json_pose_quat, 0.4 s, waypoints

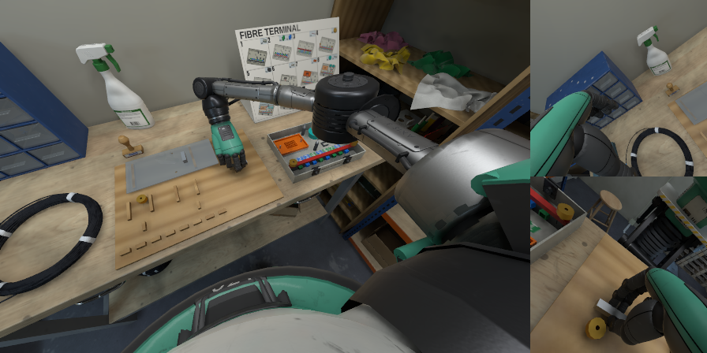R 460 -53 926, 0 0 -100, -99 -14 0, 8, tips 15 36 124, 24 59 125, 6 59 125, -10 40 65, -21 39 59. L 361 378 1301, 0 -1 -100, -99 -16 0, 96, tips 15 12 123, 21 -106 124, 4 -106 125, -13 -107 122, -28 -104 102. Base. Head -18 52. Camera 95 -23 1364, 54 -19 -82, -30 -95 2
{"right": {"position": [0.460, -0.053, 0.926], "rotation": [0.002, -0.754, 0.657, 0.001], "gripper": 0.008, "thumb": [0.015, 0.036, 0.124], "index": [0.024, 0.059, 0.125], "middle": [0.006, 0.059, 0.125], "ring": [-0.010, 0.040, 0.065], "little": [-0.021, 0.039, 0.059]}, "left": {"position": [0.361, 0.378, 1.301], "rotation": [0.002, 0.763, -0.647, 0.003], "gripper": 0.096, "thumb": [0.015, 0.012, 0.123], "index": [0.021, -0.106, 0.124], "middle": [0.004, -0.106, 0.125], "ring": [-0.013, -0.107, 0.122], "little": [-0.028, -0.104, 0.102]}, "base": [0.000, 0.000, 0.000], "head": [-0.307, 0.906]}

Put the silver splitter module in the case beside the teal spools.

{"right": {"position": [0.460, -0.053, 0.929], "gripper": 0.000, "thumb": [0.017, 0.053, 0.118], "index": [0.022, 0.051, 0.122], "middle": [0.006, 0.051, 0.121], "ring": [-0.010, 0.040, 0.062], "little": [-0.021, 0.040, 0.056]}}
